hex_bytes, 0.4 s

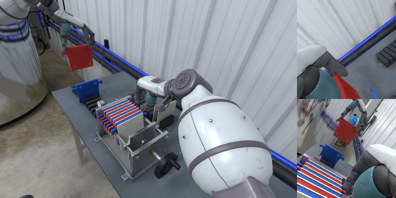R 5 394 502, -23 94 27, -58 -35 74, 2, tips 21 42 153, 24 75 155, 9 54 92. L -320 295 793, 1 100 1, -82 2 -57, 108, tips 22 6 154, 30 -116 157, 6 -130 154. Base. Camera 605, 5 59 80, 100 -9 0

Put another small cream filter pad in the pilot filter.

3AC8C38719B17C48E2FA2800800800800800800800800800CDB7777F980080080038A800800800800800800800800800800800800
